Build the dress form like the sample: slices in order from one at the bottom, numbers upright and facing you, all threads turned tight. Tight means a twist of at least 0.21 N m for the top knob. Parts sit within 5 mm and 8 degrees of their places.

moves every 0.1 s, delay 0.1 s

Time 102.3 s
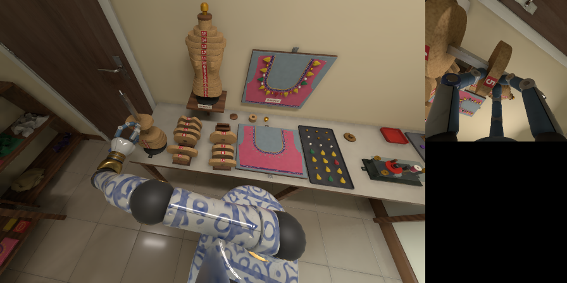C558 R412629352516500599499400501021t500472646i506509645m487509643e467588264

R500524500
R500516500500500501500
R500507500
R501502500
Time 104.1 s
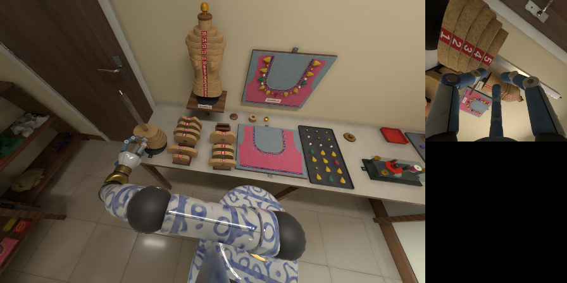C558 R417642342516512598500401512028t500473646i515511646m483510645e467587260

R534492496482501500500
R535493496481501500500m498501501
R536493497481501500500
R537493498481501500500
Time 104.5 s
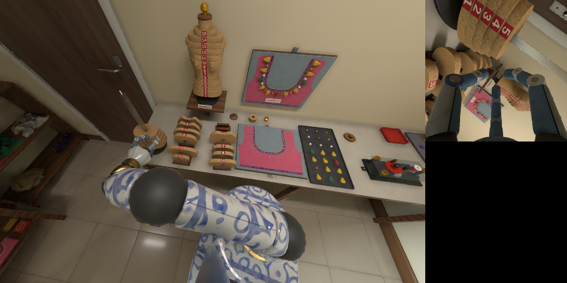C558 R432639340516537592500407537033t500475647i521512646m480512646e478565263

R538494498481501500500
R539495499481501501500
R540496500481501501500
R542497500481501501500
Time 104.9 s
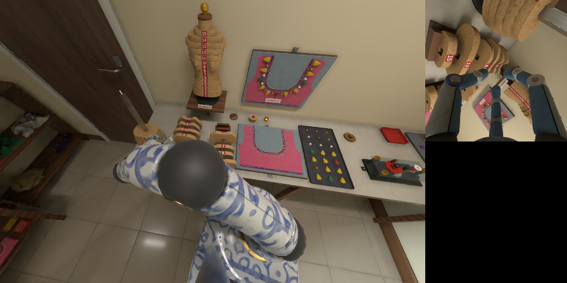C558 R449638338515561578501421561033t500475647i521512646m479512647e494548267

R542499500481501502500
R543500501481501502500
R545502501481501502500
R546505501481500502500
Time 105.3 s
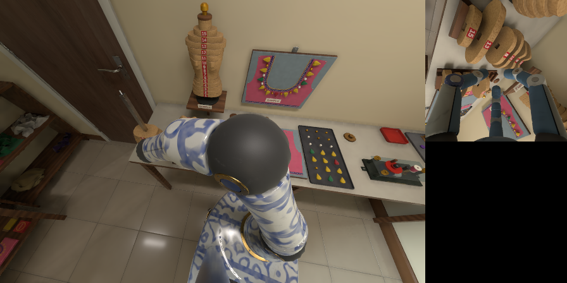C558 R467638337514580558503441580033t500475647i521512646m479512647e511538269

R546508501482500503500
R547511501482501504500
R547513501482500504500
R547516502482500504500
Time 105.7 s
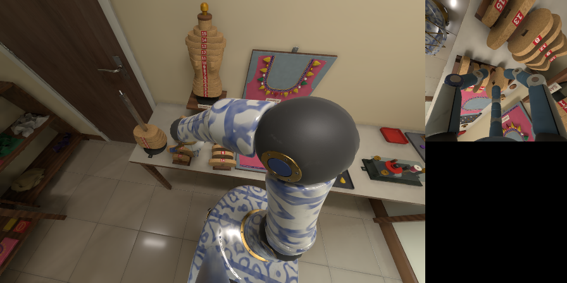C558 R487643337509593535506465593033t500475647i521512646m479512647e526533271

R547518501482500504500
R545519502483500504500
R541519501485499504500
R531516501489499503500
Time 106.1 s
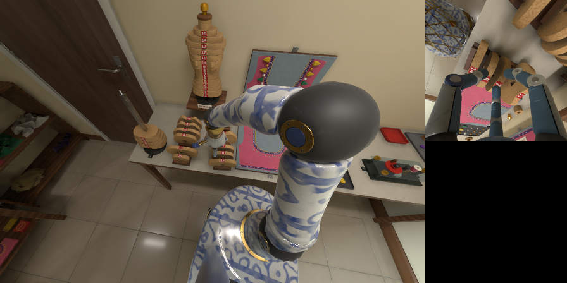C558 R509652336501600507507493600033t500475647i521512646m479512647e536534280

R520511501493500502500
R510505500
R503501500499500500500
hold
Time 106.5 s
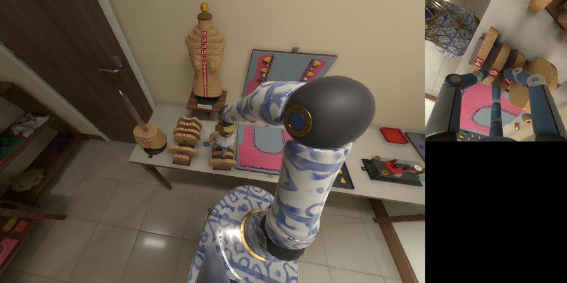C558 R515655336499600501507499600033t500475647i521512646m479512647e539535283

hold
hold
R500501500
R500503500500500499500
R500504500
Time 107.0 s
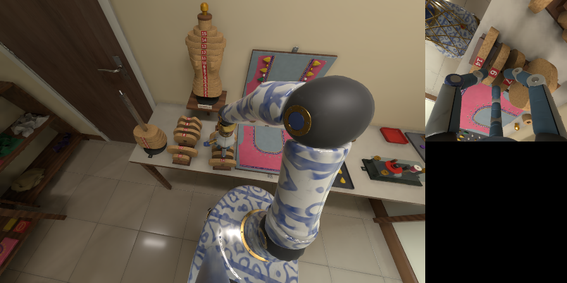C558 R515655336499600500507500600033t500475647i521512646m479512647e539536284

R500505500
R500505500
R500505499
R500505499
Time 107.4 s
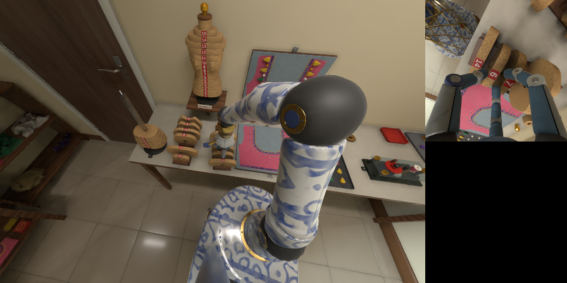C558 R515658337500600500507500600033t500475647i521512646m479512647e538536285

R500504500
R500504500
R500505500
R500505500
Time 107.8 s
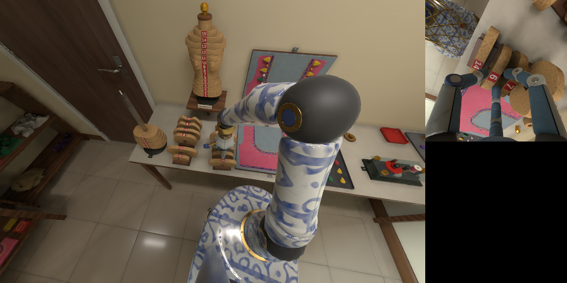C558 R514660336500600500507500600033t500475647i521512646m479512647e538537287

R500505501
R501504501
R501504501500499500500
R500504501
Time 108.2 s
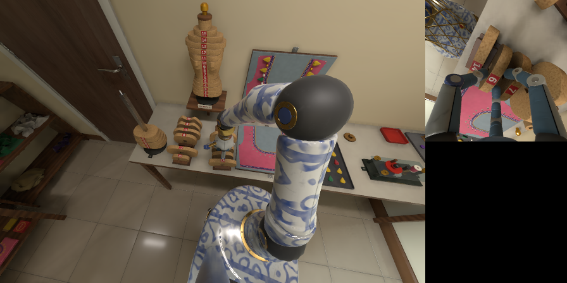C558 R515662337500600500507500600033t500475647i521512646m479512647e537538288

hold
R500500500
Rm500501500
hold
Rt500506500i496498500m504498500
R500501500
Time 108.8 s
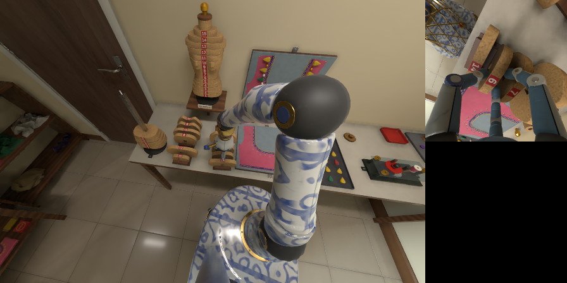C558 R515663337500600500506500600033t500475647i521512646m479512647e537539289

R500502500t500506500i496497500m505498500
Rt500500499i496497500m500501500
Ri496497500m499500500
R500501500i495496500
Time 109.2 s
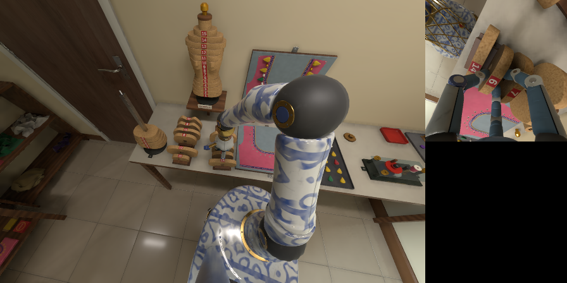C558 R515663337500600500506500600027t500478648i518511647m482511647e537539289

Ri495496500
Ri495496500
Ri498498498m501499499
Rt500511496i487491492m513493494
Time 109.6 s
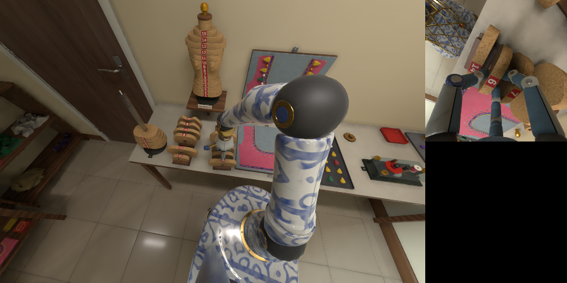C558 R514663337500600500506500600025t500476647i514509648m481511647e537539289

Rt500521490i477485483m524486485
Rt500527485i472481477m529483479
Rt500528484i480482482m519485485
Rt500529484i484482484m515485488
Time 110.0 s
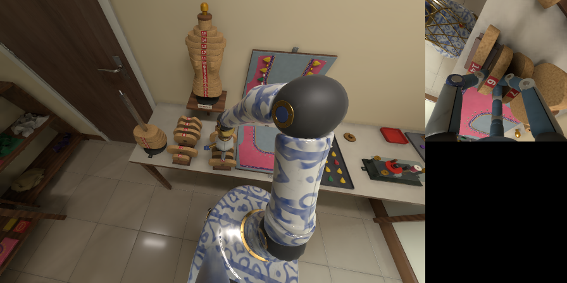C558 R515664337500600500506500600012t500478646i504508643m493508642e537539289

Rt500526486i485481485m519486485
Ri485481486m519485485
R500495500
R500487499i485480485
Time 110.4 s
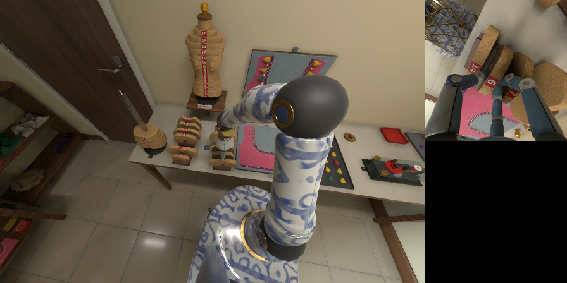C558 R515664337500600500506500600012t500478646i504508643m493508642e537539289

R499478499i486479486
R497472499501500500500
R491466499503501499500
R483459500505501498500t500527486i487478486m517484485
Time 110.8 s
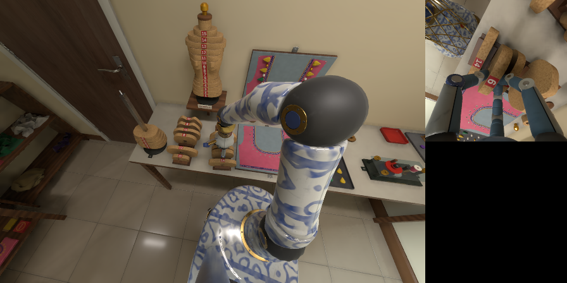C558 R514655336500600501506499600011t500478646i505507644m494508642e538535283

R477455500507500498500
R474454500508500498500
R473455501508501498500
R471456502509501498500t499528485i488478487
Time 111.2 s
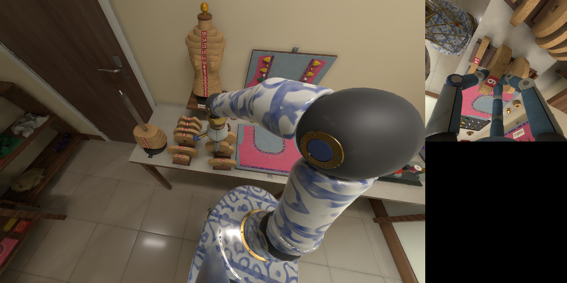C558 R505636337503599511506489599011t500477647i505507644m494508642e538531270

R469457502510501498500
R468458502511501498500t499528485i489478487
R467459504513501497500
R465461505514500497500
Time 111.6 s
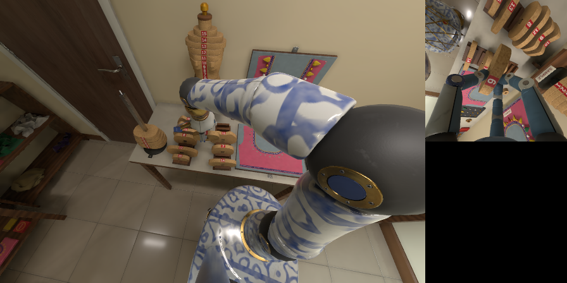C558 R492617338507596526507474596011t500477647i506507644m495508642e537529263

R462464505515500498500t499528485i490477488m515483485
R460467507516501498500
R460471508517501498500
R461475508518500498500
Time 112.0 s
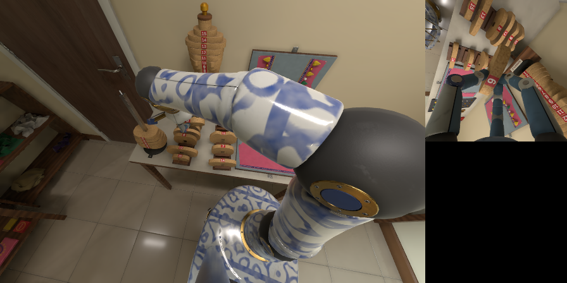C558 R476600341511588547507453588011t500477647i506506644m495507642e532530264

R461479508519499499500t499528484i491477488m514483485
R461481508519500499500
R462483508519500498500
R463484508519500498500t499529484i491479489m512483486
